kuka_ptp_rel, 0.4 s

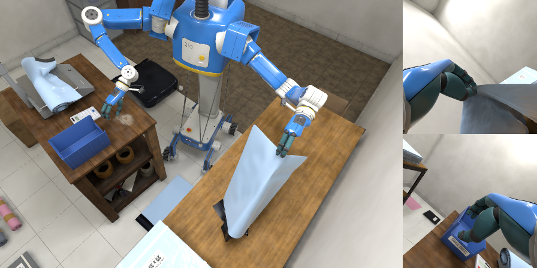R joints 79 75 -96 128 14 -71 108, 589 -228 966, 42 -8 -91, 89 -16 42, 47, tips 15 16 124, 21 78 125, 4 78 125. L joints 23 66 29 87 76 -62 -15, 607 558 1223, 63 -6 -78, -77 8 -63, 2, tips 15 -41 123, 21 -55 125, 4 -61 124. Torso joints 605. Base. Camera 1119 491 1967, -51 -23 -83, -43 90 1

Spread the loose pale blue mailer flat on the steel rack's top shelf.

L: PTP_REL {A1 -12.05, A2 -6.39, A3 12.05, A4 7.10, A5 3.99, A6 -0.07, A7 -6.05}
L: GRIP(0.0)
